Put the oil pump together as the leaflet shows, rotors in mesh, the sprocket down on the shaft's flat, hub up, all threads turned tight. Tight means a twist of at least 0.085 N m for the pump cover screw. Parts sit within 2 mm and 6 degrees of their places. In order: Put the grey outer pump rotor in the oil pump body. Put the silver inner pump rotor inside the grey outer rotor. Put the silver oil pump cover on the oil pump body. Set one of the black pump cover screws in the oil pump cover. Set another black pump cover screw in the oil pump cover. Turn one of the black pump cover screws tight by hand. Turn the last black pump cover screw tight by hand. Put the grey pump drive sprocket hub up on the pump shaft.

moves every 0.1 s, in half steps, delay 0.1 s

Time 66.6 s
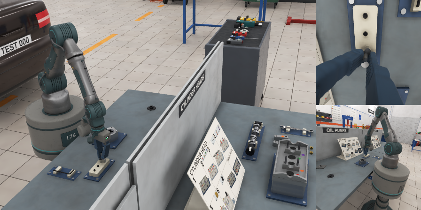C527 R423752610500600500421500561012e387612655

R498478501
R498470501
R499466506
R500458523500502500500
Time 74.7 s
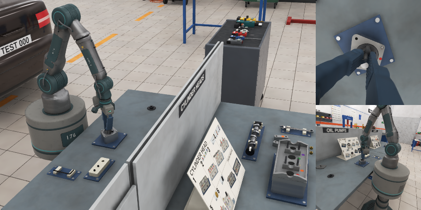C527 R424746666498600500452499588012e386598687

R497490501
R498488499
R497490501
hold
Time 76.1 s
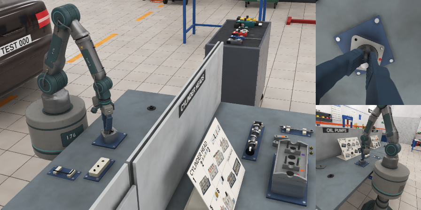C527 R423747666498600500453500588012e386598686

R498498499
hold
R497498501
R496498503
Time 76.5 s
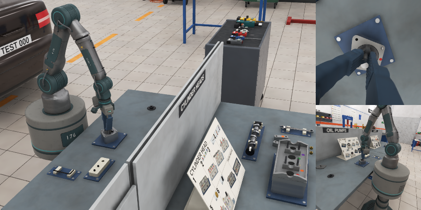C527 R424746666498600500453499588012e385598686

hold
hold
R497494501
R497492501
R497490501
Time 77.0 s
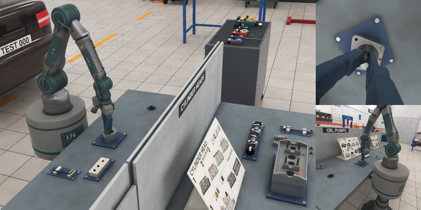C527 R423746666498600500453499588012e385598687

R499490502
hold
hold
hold
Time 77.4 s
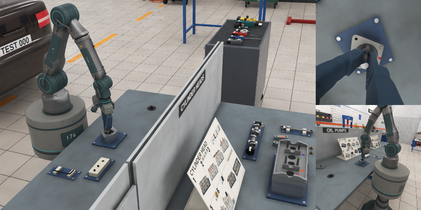C527 R424745666498600500453499588012e384598687

R499498502502500496500
R501500503502498492500
R501500503503500490500
R501498503503500490500
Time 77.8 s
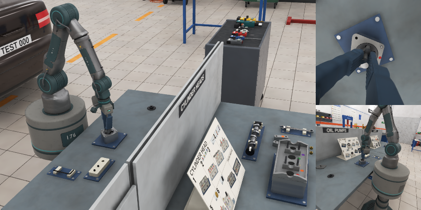C527 R424746666502600502452499588012e383598687

R502498501
hold
hold
hold
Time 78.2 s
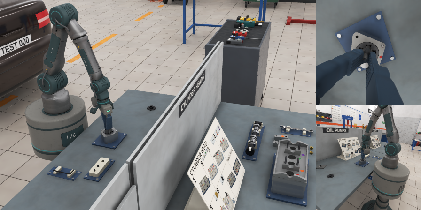C527 R424746666505600503452500588012e383597686

hold
R497498501
hold
R496500503
R496502503
R497504501
R498504499
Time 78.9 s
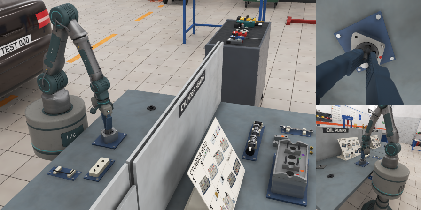C527 R424747667505600503452500588012e384598686

R497506501
R497506501
R497508501
R497508501
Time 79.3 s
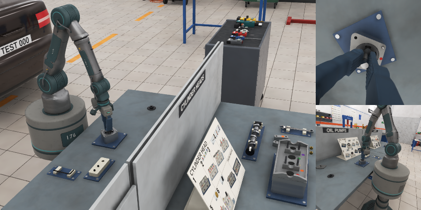C527 R424749667505600503452500588012e386599685

R497508501
R497506501
hold
hold
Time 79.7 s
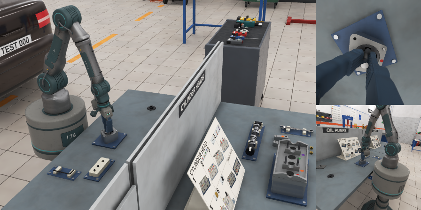C527 R424751667505600503452500588012e387600684

hold
R497498501500500500510
R497498501500500500509
hold
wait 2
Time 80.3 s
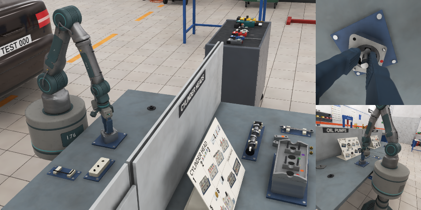C527 R424751667505600503452500588022e387600684

hold
R499498502
hold
R498498504
hold
R497498501
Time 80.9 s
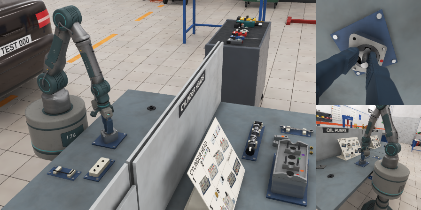C527 R424751667505600503452500588021e387600684

hold
hold
R497484501
R497472501
R497460501
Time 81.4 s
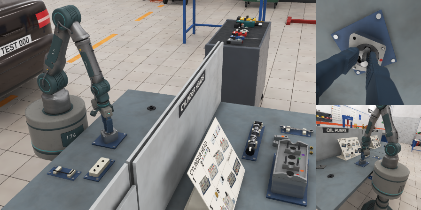C527 R424748667505600503452500588021e385598685

R500454500500500500512
R507452504500498500500
R517458511502494501500
R542474528504488502500
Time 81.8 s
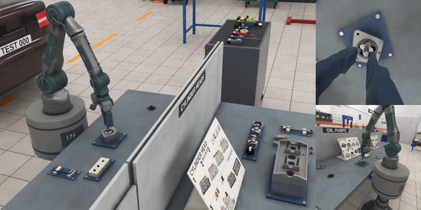C527 R426739668505600503450500587033e378595690

R566490542503480502500
R581504551504472505500
R586512555504466505500
R588516556505464504500
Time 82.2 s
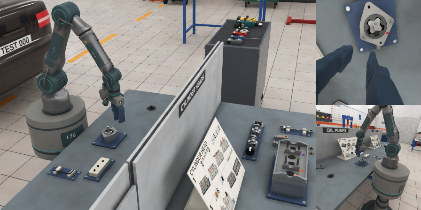C527 R442739678500600506435496576033e388599692

R588518557506464505500
R587518557506464506500
R586518554504464504500
R586516555504464505500
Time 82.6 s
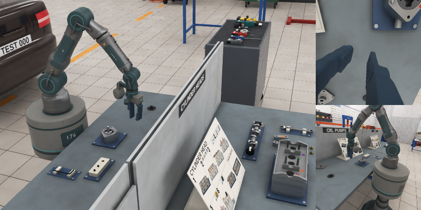C527 R461743690493599508417490556033e405607696

R586516555503464505500
R587516553503464505500
R586518551503464505500
R584518552502464506500
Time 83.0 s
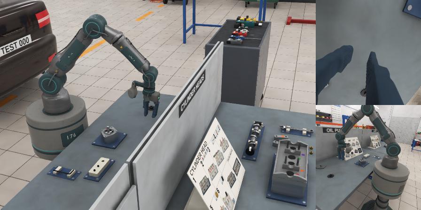C527 R481747701486599507406484531033e420619701

R586516553501464504500
R587516554501464504500
R585516553501464506500
R585516550499466506500
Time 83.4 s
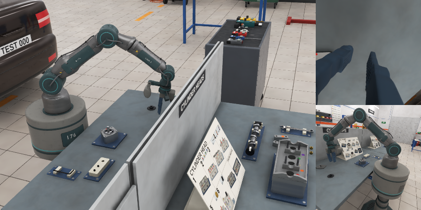C527 R500751713479598503402479504033e433636709

R585516550498466504500
R576514545498468504500
R563512537500472504500
R545508526500478502500
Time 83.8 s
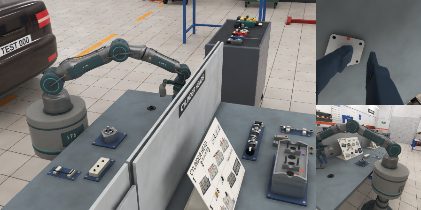C527 R516754723474597496405474482033e444659716

R526504515498486500500
R509500506
R500498502
hold
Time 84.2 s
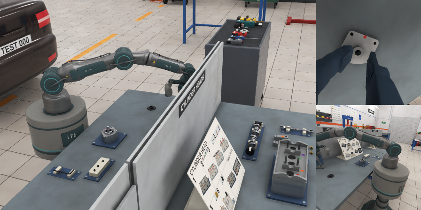C527 R520755725474596493407473476033e446666718

hold
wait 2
R494496499
hold
hold
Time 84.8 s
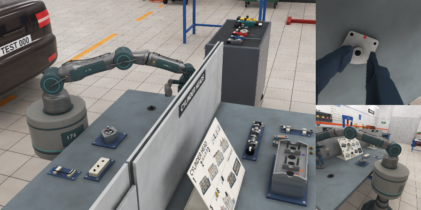C527 R520755725475596493407474476033e446665718

hold
R500504502
R501512502
R501520502
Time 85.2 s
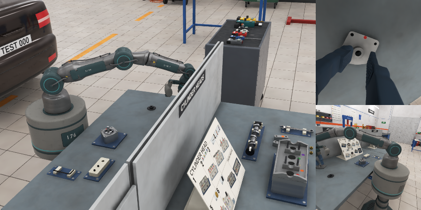C527 R521756725475596493407474476033e446668718

R500520502500500498500
R500516502
R498508500
hold
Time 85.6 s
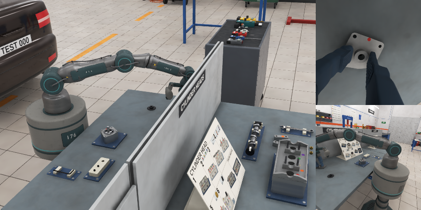C527 R522760725475597494406474476033e447670718

hold
R496502499500500500467
hold
hold
hold
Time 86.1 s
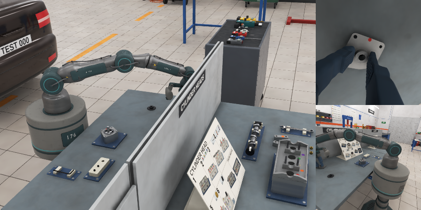C527 R522760725475597494406475476027e447670718

hold
hold
R494486499
R492472498500502500500
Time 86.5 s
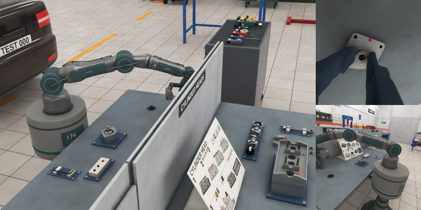C527 R522760725475597494406474476027e447671718

R482458491500512500500
R469454484500522500500
R458460479500530500500
R453470476500536500500
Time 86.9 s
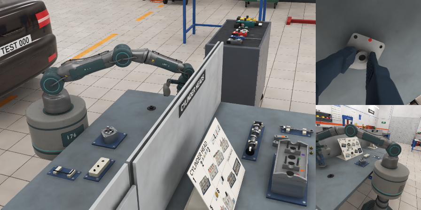C527 R516752722475597497404475490027e443657715

R450478475500538500500
R449480472500538500500
R449482472500538500500
R451484473500538500500
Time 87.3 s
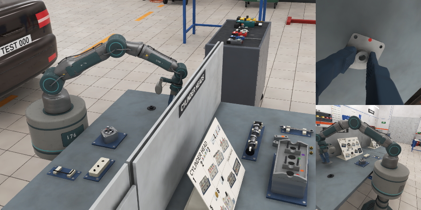C527 R507749717475597504404475514027e439646711

R450486473500538502500
R451484472501538502500
R450484473500538500500
R450484474500538500500
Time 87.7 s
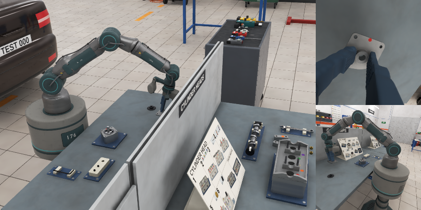C527 R496746710477597512414475544027e431632704

R450486474500538500500
R452486471500538500500
R450484472500538500500
R450484471500538500500
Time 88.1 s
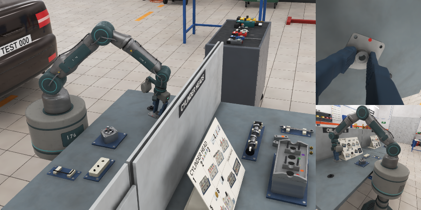C527 R486744704482597518430475567027e423623699

R451484472501538501500
R452486473501538501500
R454486472500538500500
R451486473499538502500
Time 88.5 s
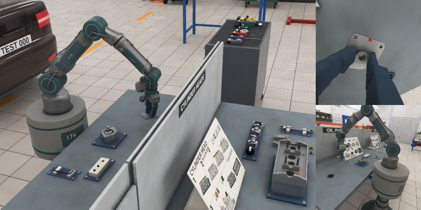C527 R477742699487597523449474582027e417617696

R449484472499538502500
R452486471500538500500
R451486471500538500500
R452486471498538499500
